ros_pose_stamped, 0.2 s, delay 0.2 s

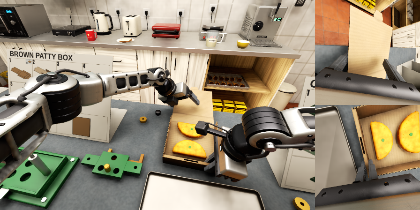R 364 -116 37, 18 22 -96, 98 -12 16, 9. L 634 -62 49, 31 -60 -74, -31 -80 52, 95. Base. Camera 126 8 428, 79 8 -61, 10 -99 0
right_pose: {position: {x: 0.3638, y: -0.1163, z: 0.0371}, orientation: {x: -0.734, y: -0.664, z: -0.144, w: 0.022}}
right_gripper: {position: 0.0085}
left_pose: {position: {x: 0.6344, y: -0.0625, z: 0.0494}, orientation: {x: 0.927, y: -0.101, z: 0.200, w: 0.301}}
left_gripper: {position: 0.0954}
base: {forward: 0.0000, left: 0.0000, turn_left: 0.000}

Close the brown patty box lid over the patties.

right_pose: {position: {x: 0.3681, y: -0.1164, z: 0.0352}, orientation: {x: -0.740, y: -0.661, z: -0.106, w: 0.063}}
right_gripper: {position: 0.0000}
left_pose: {position: {x: 0.6204, y: -0.0496, z: 0.1008}, orientation: {x: 0.859, y: -0.402, z: 0.220, w: 0.228}}
left_gripper: {position: 0.0799}
